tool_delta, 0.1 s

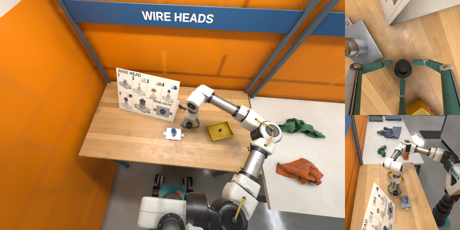R 111 883 388, 0 100 0, 88 0 47, 59, tips 0 -36 199, 31 18 199, -31 18 199. Base. Head 5 62. Camera 905, 0 89 47, 100 0 0

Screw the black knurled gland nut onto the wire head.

R500500504500500500492t500504500i496498500m504498500 B500500500
